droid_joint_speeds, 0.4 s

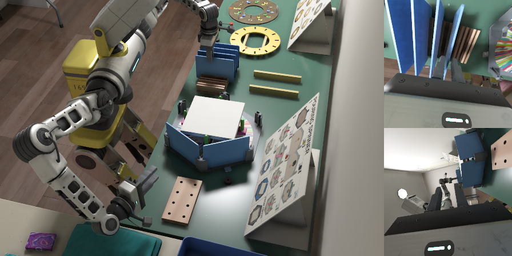R joints 21 116 -73 106 -155 -85 -52, 268 -372 191, 39 92 0, 0 0 -100, 30. L joints 116 84 -110 131 96 -92 43, 311 320 124, 0 0 -100, -7 -100 0, 16. Torso joints 349. Base. Camera 611 -1177 1227, -18 69 -70, 98 21 -5

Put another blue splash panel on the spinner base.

[0.00, 0.00, 0.00, 0.00, 0.00, 0.00, 0.00, 0.73, -0.03, 0.00, -0.02, 0.00, -0.03, 0.03, 0.00, 0.85, 0.000, 0.000, 0.000, 0.000]
